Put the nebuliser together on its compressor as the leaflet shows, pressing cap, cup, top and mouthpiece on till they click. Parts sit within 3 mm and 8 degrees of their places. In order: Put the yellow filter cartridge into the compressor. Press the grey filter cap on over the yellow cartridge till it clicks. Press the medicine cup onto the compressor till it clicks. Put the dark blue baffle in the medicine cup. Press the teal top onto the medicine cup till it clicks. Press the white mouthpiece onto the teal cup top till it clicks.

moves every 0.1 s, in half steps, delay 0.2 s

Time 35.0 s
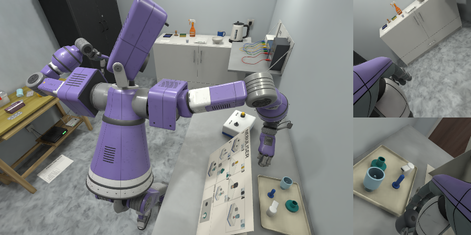C542 R598681381500600499475499403027t515525624i524568625m505568625r490541557e564581373 L382628513500600500472500404096t515512623i521394624m504394625r487393622e326607439

R499480587500460500500r500501499
R497480587500460500500
R496480591500460500500
R498480589502462500500
R498480589502462500500
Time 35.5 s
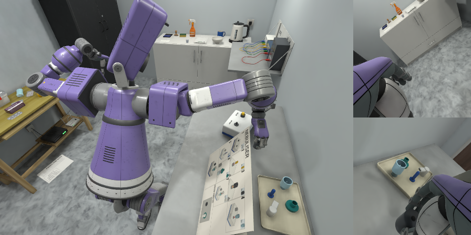C542 R598676401500600499507499400027t515525624i524568625m505568625r490543556e565581380 L382628513500600500472500404096t515512623i521394624m504394625r487393622e326607439

R498478589502460500500
R498478589500460500500
R498480589500460500500
R499482587502462500500
R498480589502460500500
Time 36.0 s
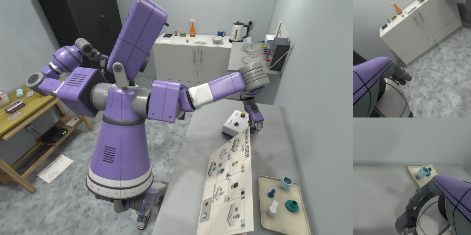C542 R597671424500600499541499409027t515525624i524568625m505568625r490543556e563578394 L382628513500600500472500404096t515512623i521394624m504394625r487393622e326607439

R499480587502462500500
R499484587502462500500
R499486586500462500500
R499492577500464500500
R499506555502476500500
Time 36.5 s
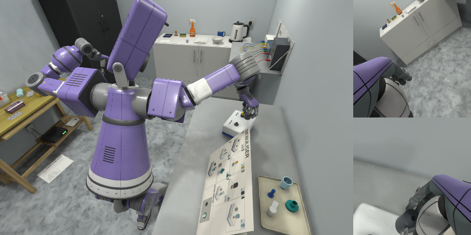C542 R597666447500600500570500428027t515525624i524568625m505568625r490543556e559576408 L382628513500600500472500404096t515512623i521394624m504394625r487393622e326607439

R500518531502486500500
R500516512
hold
hold
hold
